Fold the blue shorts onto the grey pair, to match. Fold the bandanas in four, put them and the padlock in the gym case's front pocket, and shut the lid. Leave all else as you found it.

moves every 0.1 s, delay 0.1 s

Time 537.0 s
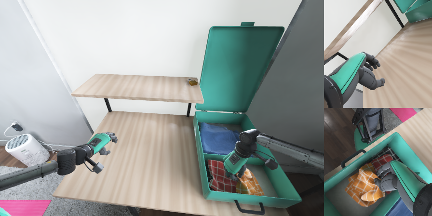C539 R587649311550586493416547472000t517546621i521561625m504560625r487555622l472557609e612560256 L432633342504593537464536414040t515481624i521426625m504425625r487426622l472423609e372557246 E506537

R497501499495492499500
R497501500495492500500
R497501500495492500500
R498501499496492499500
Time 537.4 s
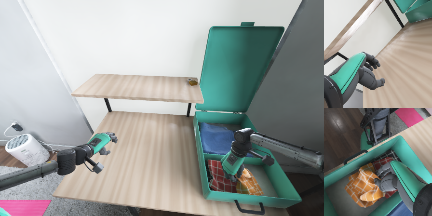C539 R586650310552585493420545460000t517546621i521561625m504560625r487555622l472557609e610562260 L432633342504593537464536414040t515481624i521426625m504425625r487426622l472423609e372557247 E506537

R498501499497494499500
R499501500497496499500
R499501500498497500500
R499500500
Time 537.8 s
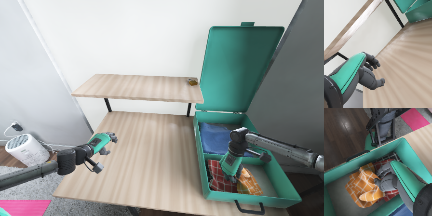C539 R585650310553585494424544451000t517546621i521561625m504560625r487555622l472557609e608563262 L432633342504593537464536414040t515481624i521426625m504425625r487426622l472423609e372557247 E506537

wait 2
R500500500
R499502501501502499500
R498504502502504498500
R497505502503505498500
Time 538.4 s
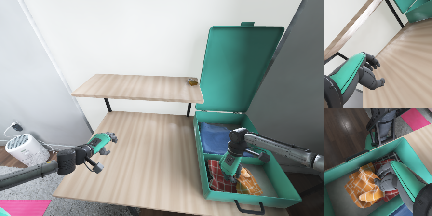C539 R585651311553584494424544452000t517546621i521561625m504560625r487555622l472557609e607563263 L432633342504593537464536414040t515481624i521426625m504425625r487426622l472423609e372557247 E506537

R497505502504505498500
R497505502504505498500
R498504502503504499500
Rt501517492i499485495
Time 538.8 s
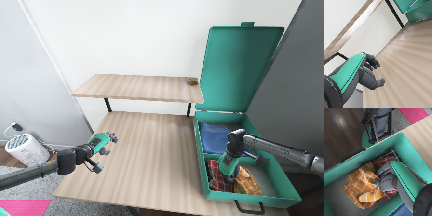C539 R584653312556583494422549460000t517546621i521561625m504560625r487555622l472557609e607564262 L432633342504593537464536414040t515481624i521426625m504425625r487426622l472423609e372557247 E506537

R500501501t500513494i499487496m501495498
Rt500511495i500488496
Rt500506498i500491497m500497499r500501500l500502500
Rt499495501i500496499m500499500r500504500l500505500
Rt498486503i500502500m500503500r500508500l500507500
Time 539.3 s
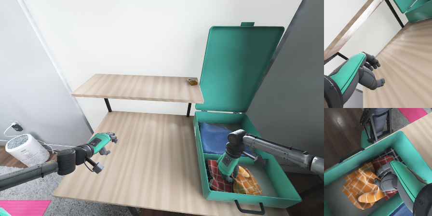C539 R584653312555583494422549461000t517545622i521561625m504560625r487556622l472557609e607564262 L432633342504593537464536414040t515481624i521426625m504425625r487426622l472423609e372557247 E506537

Rt498485502i500503500l500507500
Rt498488501i500504500m500503500
Rt499495500i500502500
Rt500499500
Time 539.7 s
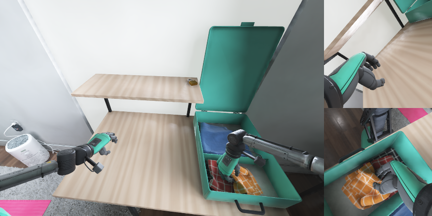C539 R584653312555583494422549461017t515531624i521563625m504563625r487563622l472565609e607564262 L432633342504593537464536414040t515481624i521426625m504425625r487426622l472423609e372557247 E506537

Rt500498500i500503500m500503500r500503500l500503500
hold
Rt500497500i500503500m500503500r500504500l500503500
Rt500496500i500504500m500504500r500504500l500504500
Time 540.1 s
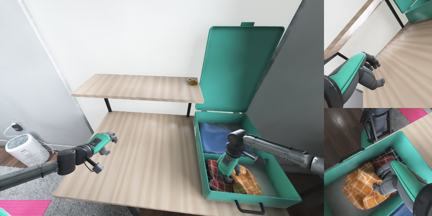C539 R584653312555583494422549461022t515528624i521566625m504565625r487566622l472568609e607564262 L432633342504593537464536414040t515481624i521426625m504425625r487426622l472423609e372557247 E506537

hold
hold
Rt501497500i500503500m500503500r500503499l500503500
Rt501497500i500503500m500503500r500503499l500503500
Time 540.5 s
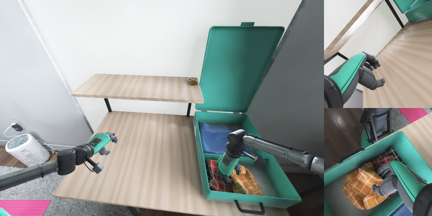C539 R584653312555583494422549461030t515525624i521569625m504569625r487570622l472572609e607564262 L432633342504593537464536414040t515481624i521426625m504425625r487426622l472423609e372557247 E506537

Rr500503500
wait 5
R499499499
R498498499500501501500t500498500i500501500m500501500r500501500l500501500
R495495499501501503500
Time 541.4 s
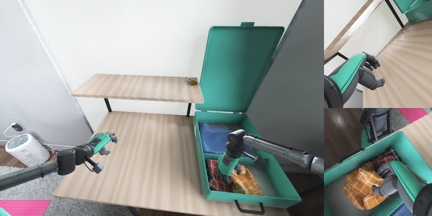C539 R583653312555583494422549461035t515522624i521572625m504572625r487573622l472575609e607564262 L432633342504593537464536414040t515481624i521426625m504425625r487426622l472423609e372557247 E506537

R493492499501501506500i500502500m500502500r500502500l500502500
R492487499502502508500
R493483499503504510500
R495479499503505511500
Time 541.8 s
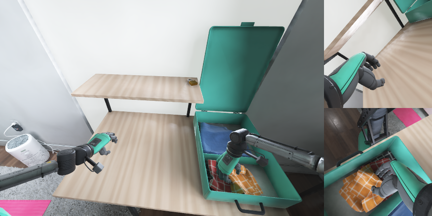C539 R581650311549587494418544463039t515520624i521574625m504574625r487575622l472576609e609563260 L432633342504593537464536414040t515481624i521426625m504425625r487426622l472423609e372557246 E506537

R497477500503506511500
R499476500504508511500e514486484
R501476500504509510500
R503475501504510510500
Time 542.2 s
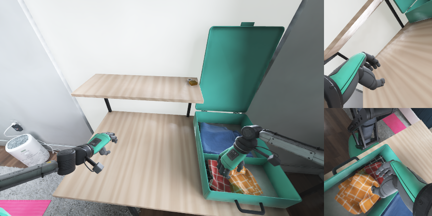C539 R578641311534594496409532473039t515520624i521574625m504574625r487575622l472577609e614558254 L432633342504593537464536414040t515481624i521426625m504425625r487426622l472423609e372557247 E506537

R504477501503511510500
R506478500502512509500
R507478501502512509500
R509478501503513508500
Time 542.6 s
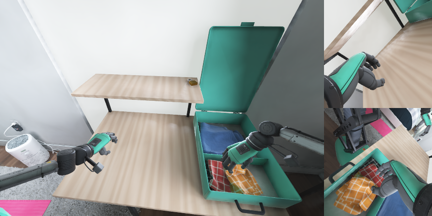C539 R579632312521598497403520489039t515520624i521574625m504574625r487575622l472577609e619554246 L432633342504593537464536414040t515481624i521426625m504425625r487426622l472423609e372557247 E506537

R509479501503513508500
R508480501502512508500
R507481501502512508500
R506484501502510506500
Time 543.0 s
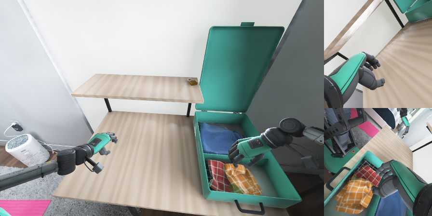C539 R582623312508600498401509508039t515520624i521574625m504574625r487575622l472577609e622549239 L432633342504593537464536414040t515481624i521426625m504425625r487426622l472423609e372557247 E506537

R505487501501508505500
R503492501501505503500
hold
R500499500
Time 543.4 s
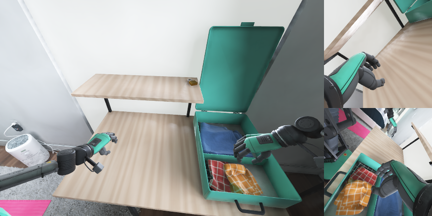C539 R584617313501600500402501520039t515520624i521574625m504574625r487575622l472577609e623546234 L432633342504593537464536414040t515481624i521426625m504425625r487426622l472423609e372557247 E506537

hold
hold
R500498500t500499500
R501496500501500500500t500498500i500501500m500501500l500501500
R501490502502500500500
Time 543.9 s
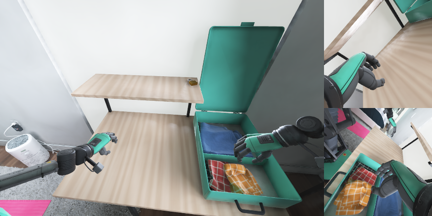C539 R584617313501600500402501520040t515520624i521574625m504574625r487575622l472577609e623546234 L432633342504593537464536414040t515481624i521426625m504425625r487426622l472423609e372557247 E506537

R501483504504500500500t500498500i500502500m500502500r500502500l500502500
R501475506506500500500i500501500
R501469506507500499500t500498500i500502500m500502500r500503500l500502500
R501465507508500499500
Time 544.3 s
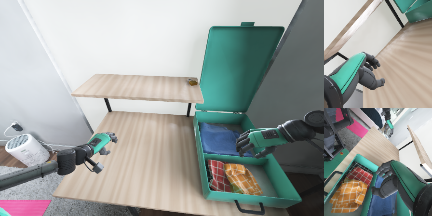C539 R585609315501600507402500520043t515518624i521576625m504576625r487577622l472579609e624544231 L432633342504593537464536414040t515481624i521426625m504425625r487426622l472423609e372557246 E506537

R501464508508500499500t500497500i500502500m500502500r500502500l500502500
R502464509508499499500m500502500l500502500
R502465510508499499500t500497500i500502500m500503500r500502500l500503500
R502466512507500499500m500502500
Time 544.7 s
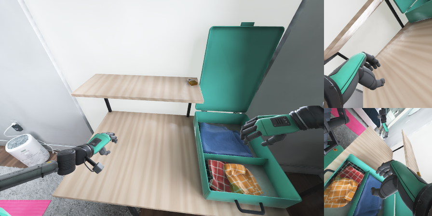C539 R585594319503598519402500519048t515515624i521578625m504579625r487579622l472581609e625540228 L432633342504593537464536414040t515481624i521426625m504425625r487426622l472423609e372557247 E506537

R501468515507500500500i500502500m500502500r500502500l500502500
R502469518507500500500i500502500
R502470521506500499500t500498500i500502500m500502500r500502500l500502500
R503471522506500499500
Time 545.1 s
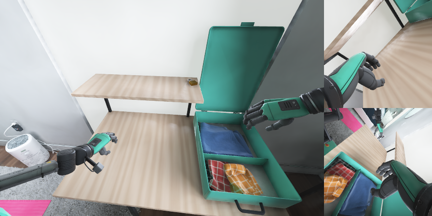C539 R586580325504596528402498519052t515514624i521580625m504581625r487581622l472583609e625539229 L432633342504593537464536414040t515481624i521426625m504425625r487426622l472423609e372557247 E506537

R503472523506500499500t500497500i500502500m500502500r500502500l500502500e498499516
R503471523506500499500
R502471522506500499500i500502500m500502500r500502500
R502472521506500499500m500501500
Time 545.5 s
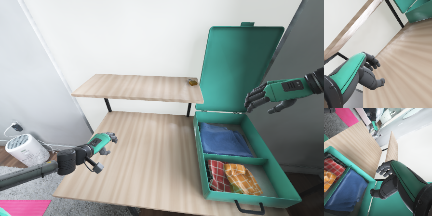C539 R587568335505593536402498519057t515511624i521582625m504583625r487583622l472586609e624539236 L432633342504593537464536414040t515481624i521426625m504425625r487426622l472423609e372557247 E506537

R502474520506500499500t500499500i500502500m500501500l500501500
R502478517505500499500
R501483514504500499500
R501489508
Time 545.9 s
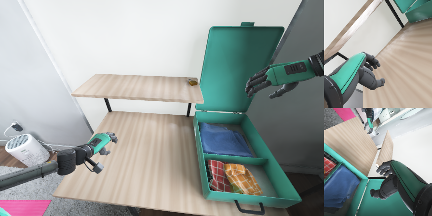C539 R588558343506590543402498518059t515510624i521584625m504584625r487584622l472587609e622539243 L432633342504593537464536414040t515481624i521426625m504425625r487426622l472423609e372557246 E506537

R500494504
R501498501501500500500
hold
R500500500
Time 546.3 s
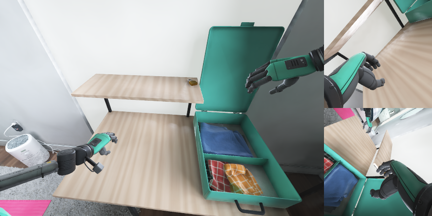C539 R589556345506589545402498518059t515510624i521584625m504584625r487584622l472587609e621539246 L432633342504593537464536414040t515481624i521426625m504425625r487426622l472423609e372557246 E506537

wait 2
B500500501
B500499502
B501498504
B501497505
